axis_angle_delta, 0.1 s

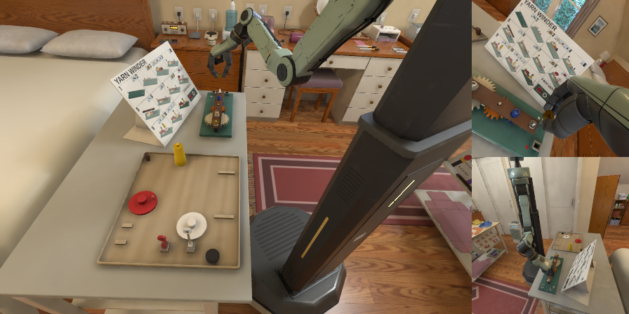R 674 105 153, 0 0 -100, 47 88 0, 18, tips 19 38 148, 30 74 150, 7 76 149, -13 52 68. Base. Camera -282 526 630, 62 -35 -70, -45 -89 5

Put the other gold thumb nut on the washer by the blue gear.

position: -0.1 0.0 -1.8; rotation: 0.16 -0.92 -0.37 0.1; gripper: 0.3; thumb: 0.2 2.9 -1.1; index: -0.2 -1.4 -0.5; middle: 0.0 -1.7 -0.8; ring: 0.0 0.0 0.0
base: 0.0 0.0 0.0
